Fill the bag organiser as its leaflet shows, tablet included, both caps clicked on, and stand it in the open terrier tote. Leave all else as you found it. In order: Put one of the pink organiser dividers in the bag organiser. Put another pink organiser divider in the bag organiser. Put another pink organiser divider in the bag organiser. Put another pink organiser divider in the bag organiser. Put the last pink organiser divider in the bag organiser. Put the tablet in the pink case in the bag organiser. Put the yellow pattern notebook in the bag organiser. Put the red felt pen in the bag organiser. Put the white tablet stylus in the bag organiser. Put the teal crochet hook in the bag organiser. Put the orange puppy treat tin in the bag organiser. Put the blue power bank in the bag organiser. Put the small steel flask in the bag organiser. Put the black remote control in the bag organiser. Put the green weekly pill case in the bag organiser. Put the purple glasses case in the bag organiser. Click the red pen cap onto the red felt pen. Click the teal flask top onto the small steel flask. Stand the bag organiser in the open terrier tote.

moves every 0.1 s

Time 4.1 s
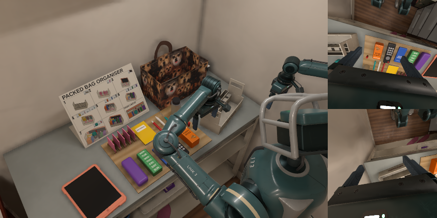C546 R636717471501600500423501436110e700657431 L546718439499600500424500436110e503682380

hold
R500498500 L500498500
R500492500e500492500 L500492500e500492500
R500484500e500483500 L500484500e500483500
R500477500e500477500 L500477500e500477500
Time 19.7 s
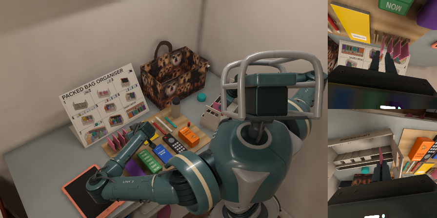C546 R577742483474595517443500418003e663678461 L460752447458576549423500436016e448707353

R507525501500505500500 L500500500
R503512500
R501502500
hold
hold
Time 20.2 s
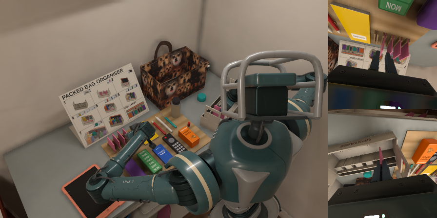C546 R578746484475595518440500420003e664679461 L460752447458576549423500436016e448707353

hold
R503502500501501500500 L498504502
R506504500 L496508505
R507506500500501501500 L495510506
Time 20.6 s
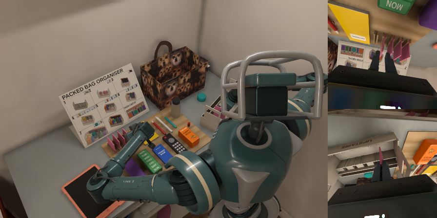C546 R580747484475595519440500420003e665679460 L459754448458576549423499436016e449707354

R506506501500501501500 L496509505
R504507501500501500500 L498506503
R501508500
hold
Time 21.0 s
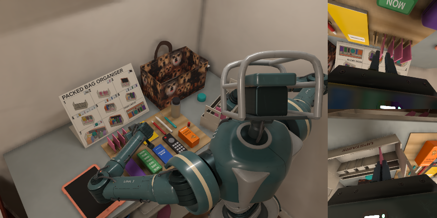C546 R581750484475595519439500421003e666679459 L458756449458577549423499436016e449708354

hold
hold
R500508500 L497505504
R500517500 L493511508
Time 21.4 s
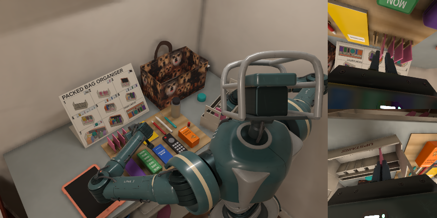C546 R581752484475595519439500421003e665680459 L457757450459576549423500436016e449708355

R500523499 L492515510
R500523499 L493513508500500501500
R500521499e494503505 L496508505
R500518499
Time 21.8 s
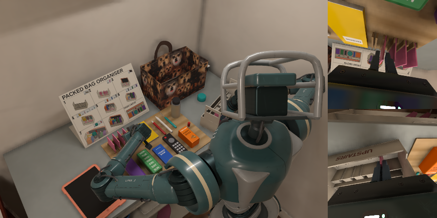C546 R581762484475595519439500421003e663682461 L455762453458576549423499436016e451710357

R500510500
hold
hold
R500501500
R500501500500500500513 L500500500500500500484
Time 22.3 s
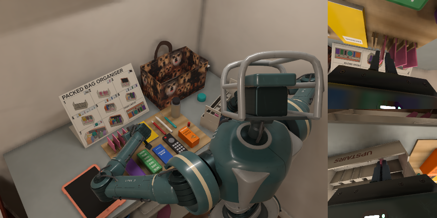C546 R581763484475595519439500421003e662682462 L455762453458576549423499436016e451710357

hold
hold
hold
hold
hold
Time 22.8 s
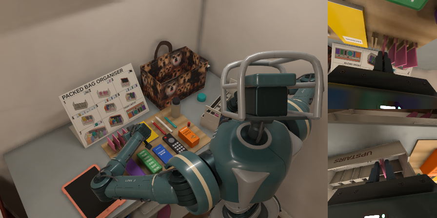C546 R581763484475595519439500421016e662682462 L455762453458576549423499436003e451710357

R500498500 L500498500
R500486500 L502488501500502500500
R498472500500498500500 L505477502500505500500
R492456500500494500500 L518473507500513500500e493485501
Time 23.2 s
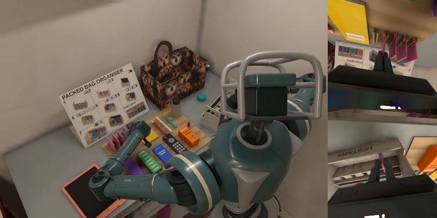C546 R580756483475595519440500420016e664681461 L456756454460576551420499440003e450708356

R485447500500490500500 L533474513501522499500
R482446499500487500500 L541478516500529499500
R481452499500487499500 L547479518500534499500
R483466499500488499500 L551479518500536500500
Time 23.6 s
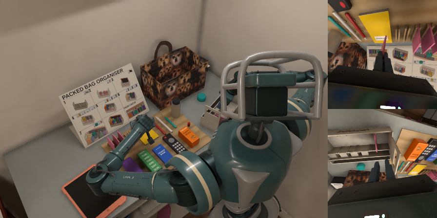C546 R573734483472595514455500410016e662677462 L474746460486576563402499479003e448703358

R483480499500489500500 L551479517500536500500
R474485498500482500500 L551479517500536499500e500483519
R461483497500473500500e467495522 L551479516500536499500e502482523
R450481496500465500500e454493528 L551479515500537499500
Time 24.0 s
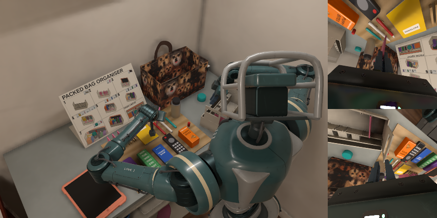C546 R560727482469595505485500401016e653676469 L496738467519577561405500530003e448697367

R445480495500460499500e446494527 L550479513500536500500
R443479495500459500500e439494524 L550478513500536500500e507491519
R445481495500460500500 L549480512500536499500e520496536
R456484496500468500500 L542483510500531499500
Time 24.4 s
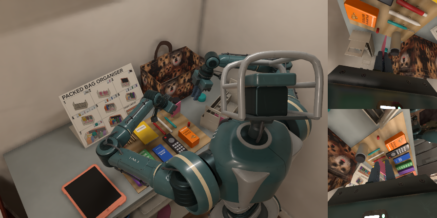C546 R537718480472595487542499409016e629673479 L516729473548576543432501573003e454692380

R469488497500477500500 L533485508500524500500
R484494498500488501500 L519491503501514500500
R495497499501495501500
R500500500
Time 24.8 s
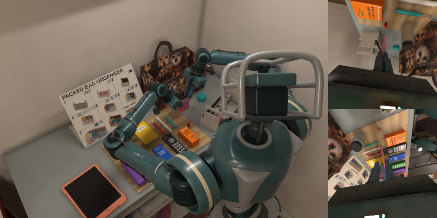C546 R531716479475595483556500417016e619672480 L523726474554576535445500584003e460692388

hold
R500501500500501500500
hold
R500506499
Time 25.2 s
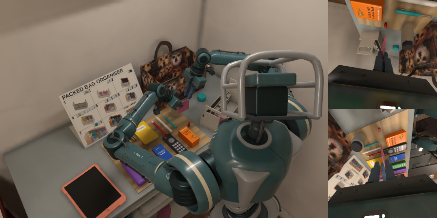C546 R531716479474595483555500417016e619672480 L523726474554576535445500584003e460692388

R498515496499502499500 L500500500
R497523495
R495523495
R496517496
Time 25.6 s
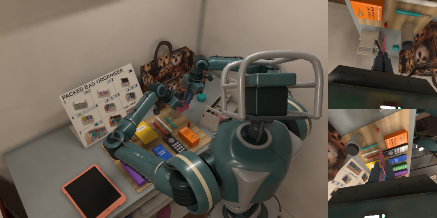C546 R530725478475595482554498416016e618676480 L523726474554576535445500584003e460692388

R498508498
hold
hold
R500500500500500500484
hold
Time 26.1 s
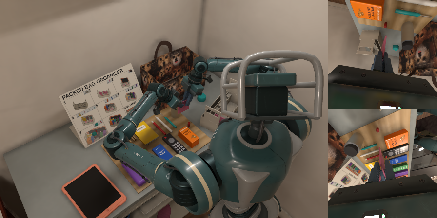C546 R529726477475595482554499416014e617677480 L523726474554576536445500584003e460692388

hold
R500500500
hold
hold
L500500500500500500513
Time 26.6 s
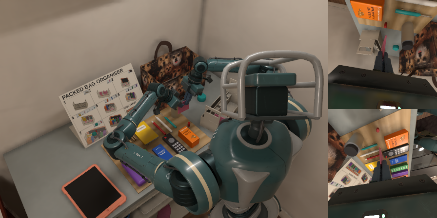C546 R529726477475595483554499416003e617677480 L523726474554576535445500584003e460692388

hold
hold
hold
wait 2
L495495498
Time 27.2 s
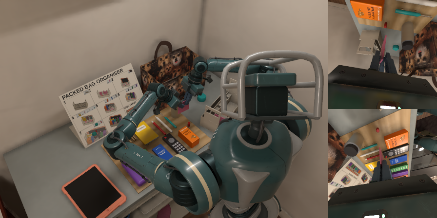C546 R529726477475595482554499416003e617677480 L523726474554576535445500584016e460692388

L488486493500499500500
L479484489500495500500
L473492486499488501500
R507497502500505500500 L465505485499478501500
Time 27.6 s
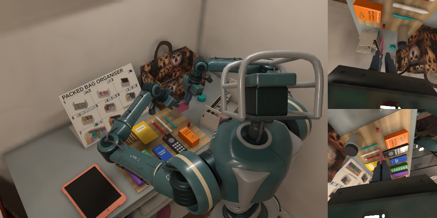C546 R529726477475595482554499416003e617677480 L515722470551576539438500579016e454690381

R520492505500513500500 L458517483500470500500
R537487508501524500500e544490493 L454524481500465500500
R552484511501533500500e558489488 L453526480500463500500
R555485512500534500500e558493483 L452526480500462500500
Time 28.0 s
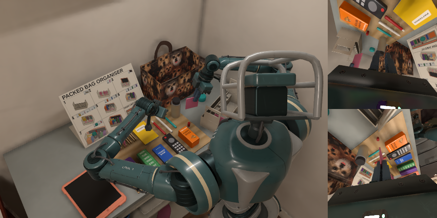C546 R543722480471595492525500403003e633674478 L496730462527577559409500542016e446691364

R546491510499529500500e546497483 L451526479499462500500
R536498508499523500500e536499484 L449527478499461500500
R531502508500520500500 L449526478500461500500
R536513508500522500500 L450527476500461501500
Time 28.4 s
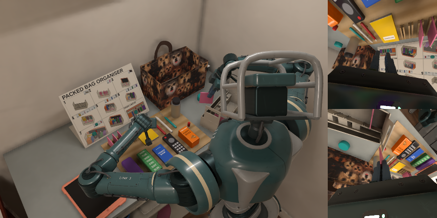C546 R560720484469595503488499401003e650673471 L476741453492577564401500488016e444697352

R544527509500527499500 L450526475500462501500e502512487
R549540510500529500500 L455523477500465500500
R547548510500528500500 L463519481500471500500
R537548507500523500500 L476513487499481500500
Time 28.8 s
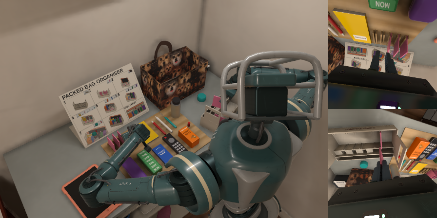C546 R579735488473595515450500413003e665676460 L457751443463577553418500442016e445701347

R523540504500515500500 L489506494499491500500
R512526502501507500500
R505511501
hold
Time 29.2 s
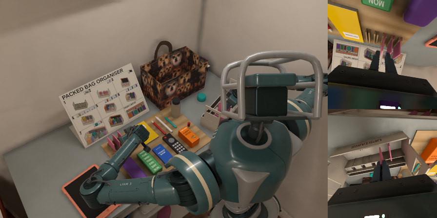C546 R586746489475595519438500421003e669678456 L454752442459577549423500436016e445702347

hold
R499504500 L496508505501500501500
R498508500 L493514509
R498510500 L495512507
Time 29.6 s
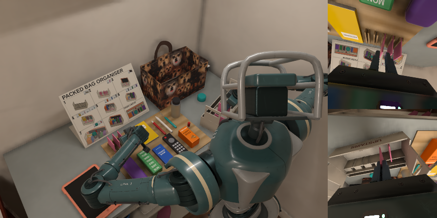C546 R585748489476595519439500421003e668678457 L453755444458576549423499436016e446704348

R499509500
L500500500
R500502500
hold
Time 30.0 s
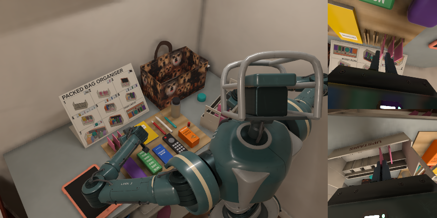C546 R585750489476595520439500421003e667679457 L452756444458576549423499436016e446704349

hold
R500508499 L497505504
R500517499 L493511508501501500500
R500523499 L492515510
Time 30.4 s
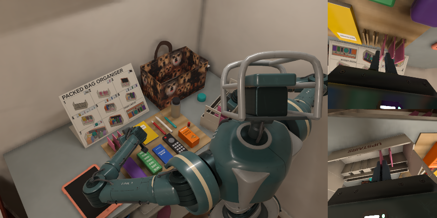C546 R585755489476595519439500421003e667679458 L450759447459576550423500437016e447705350

R500523500499499500500 L493514508
R500521500 L496508505
R500518499
R500511499500500501500
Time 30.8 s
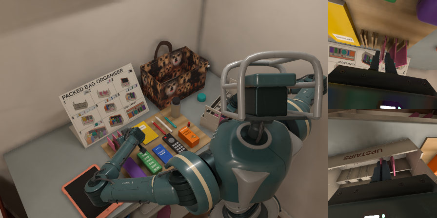C546 R585763489475595519439500421003e665681460 L449762448459576550422500437016e448707351

hold
hold
hold
R500500500
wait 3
R500501500500500500513 L500500500500500500484
hold
R500502500
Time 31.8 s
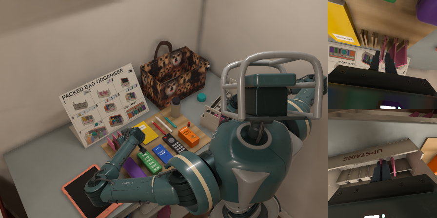C546 R585763489475595519439500421003e665682460 L449762448459576550422500437015e448706351

hold
hold
R500500500
hold
hold
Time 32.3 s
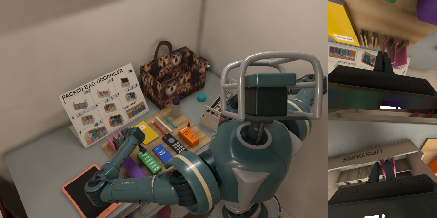C546 R585764489475595519439499421016e665682460 L449762448459576550422500437003e448707351

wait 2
R500495500 L501496500
R500483500 L502486501500501500500
R495470499500497500500 L506477503500504500500
R485462498500490500500 L516475507500510500500
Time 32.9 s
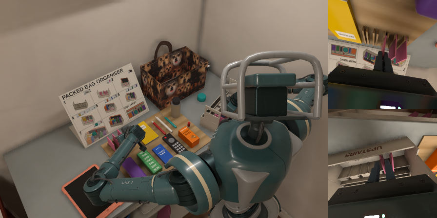C546 R585757489475595518440499420016e666680459 L450757449459576551422499438003e447705351

R475459497500484500500 L528478512500518499500
R466454495500479500500 L538481517500525500500
R464454494500477499500 L546481519500531500500e497488509
R470463494500480499500 L550481520500533500500e498486513
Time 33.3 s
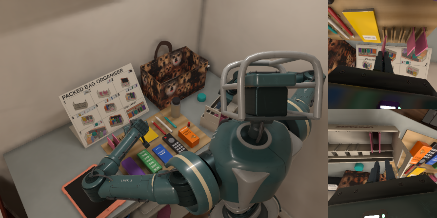C546 R572739487471595511465500406016e660679464 L465748455478576561405499468003e446701353

R475474495500484500500 L551481519500533499500e499487515
R476482496500485501500 L551482518500532499500e501488519
R470484495500481500500 L550482517500532500500
R457481493500472500500 L549481517500532500500
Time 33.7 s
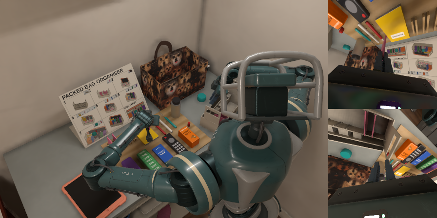C546 R561729485469595503489500401016e651677470 L486741463509576564401500514003e446695361

R447478491500465500500e447492525 L549481517500532500500
R442475490501462500500 L549481516500533500500
R447476490501465500500 L549481515500533500500
R459482492500472500500 L548481514500532499500
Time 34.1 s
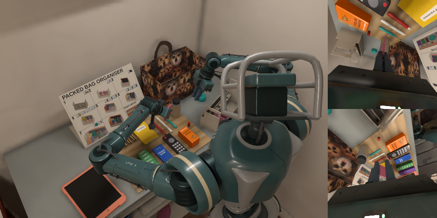C546 R538719481472595487540500408016e628674479 L506733470536577553418500557003e451692375

R473489495500481500500 L545482513500530500500
R487495498 L537486510500525500500
L526490506501517500500
L512495503501508500500
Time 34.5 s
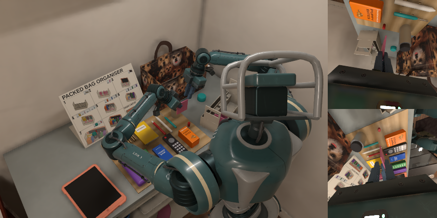C546 R531716480475595483555499416016e618673480 L522727474553577537443500582003e459691387

hold
hold
hold
L500500500
R500504499
